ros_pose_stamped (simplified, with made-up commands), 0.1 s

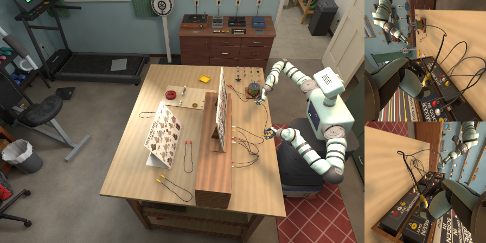R 493 -162 216, 70 0 -71, 0 100 0, 3, tips 15 27 90, 15 48 92, 6 38 53. L 491 157 218, 70 0 -71, 0 100 0, 3, tips 15 -28 90, 16 -48 91, 5 -38 53. Base. Camera 920 1054 1413, 8 -65 -76, -100 -5 -6
right_pose: {position: {x: 0.4928, y: -0.1624, z: 0.2160}, orientation: {x: -0.002, y: 0.925, z: 0.001, w: 0.379}}
right_gripper: {position: 0.0025}
right_thumb: {thumb_x: 0.0149, thumb_y: 0.0275, thumb_z: 0.0905}
right_index: {index_x: 0.0153, index_y: 0.0478, index_z: 0.0921}
right_middle: {middle_x: 0.0056, middle_y: 0.0375, middle_z: 0.0530}
left_pose: {position: {x: 0.4905, y: 0.1568, z: 0.2175}, orientation: {x: -0.001, y: 0.926, z: 0.001, w: 0.379}}
left_gripper: {position: 0.0028}
left_thumb: {thumb_x: 0.0147, thumb_y: -0.0276, thumb_z: 0.0905}
left_index: {index_x: 0.0159, index_y: -0.0480, index_z: 0.0913}
left_middle: {middle_x: 0.0054, middle_y: -0.0380, middle_z: 0.0526}
base: {forward: 0.0000, left: 0.0000, turn_left: 0.000}

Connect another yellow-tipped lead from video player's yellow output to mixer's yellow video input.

right_pose: {position: {x: 0.4985, y: -0.1665, z: 0.2120}, orientation: {x: -0.002, y: 0.926, z: 0.002, w: 0.377}}
right_gripper: {position: 0.0000}
right_thumb: {thumb_x: 0.0147, thumb_y: 0.0321, thumb_z: 0.0889}
right_index: {index_x: 0.0160, index_y: 0.0426, index_z: 0.0895}
right_middle: {middle_x: 0.0056, middle_y: 0.0375, middle_z: 0.0529}
left_pose: {position: {x: 0.4961, y: 0.1528, z: 0.2146}, orientation: {x: -0.001, y: 0.926, z: 0.002, w: 0.377}}
left_gripper: {position: 0.0000}
left_thumb: {thumb_x: 0.0147, thumb_y: -0.0317, thumb_z: 0.0887}
left_index: {index_x: 0.0160, index_y: -0.0433, index_z: 0.0889}
left_middle: {middle_x: 0.0055, middle_y: -0.0380, middle_z: 0.0525}
base: {forward: 0.0319, left: 0.0522, turn_left: 0.029}
